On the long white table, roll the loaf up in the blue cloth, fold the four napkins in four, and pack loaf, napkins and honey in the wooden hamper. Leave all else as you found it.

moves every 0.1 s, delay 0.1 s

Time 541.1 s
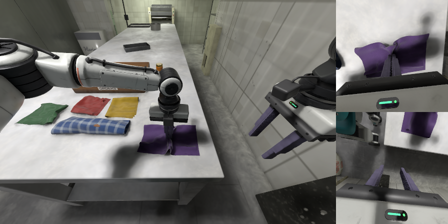C545 R572582296500600500498500600061e635530258 L504612321500600501600500494003e433528303 E500545

hold
L501508499
hold
hold
hold
hold
L500507499
hold
hold
L501508499
hold
hold
hold
L500507499
hold
hold
L501508499
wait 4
L500507499
hold
hold
L501508499
hold
hold
hold
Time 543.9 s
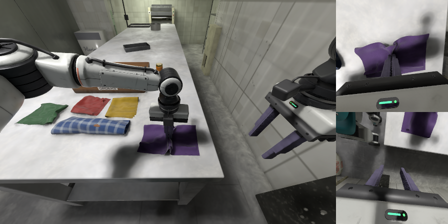C545 R572582296500600500498500600061e635530258 L504612321500600501600500494003e433528303 E500545

hold
L500507499
hold
hold
L501508499
hold
hold
hold
hold
L500507499
hold
hold
L501508499
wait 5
L501507499
hold
hold
L500508499
hold
hold
hold
L501494500
L501486499499500500500
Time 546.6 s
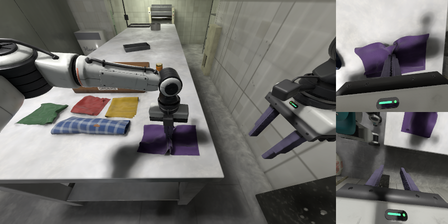C545 R572582296500600500498500600061e635530258 L504612321500600501600500494003e433528303 E500545

L501480500
L500477500
L500476500500501500500
L500477501
